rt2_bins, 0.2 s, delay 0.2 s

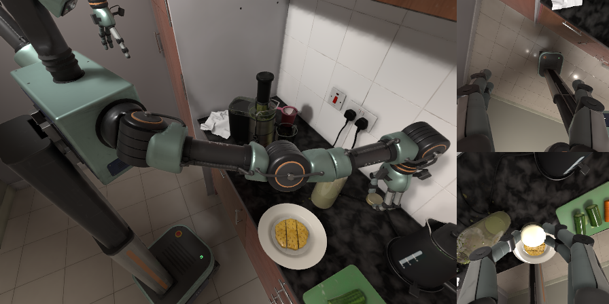R 494 -701 1170, -2 -2 -100, -76 -65 2, 33, tips 0 -27 145, 12 23 146, -12 25 146. L 314 325 1430, 0 0 -100, 0 -100 0, 126, tips 0 75 145, 12 -74 147, -12 -74 147. Camera -54 -614 1770, 49 47 -73, 66 -75 -4

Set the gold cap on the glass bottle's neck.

0 128 128 136 128 128 128 218 128 128 128 128 128 128 128 128 128 128 129 136 128 128 128 0 128 128 128 128 128 128 128 128 128
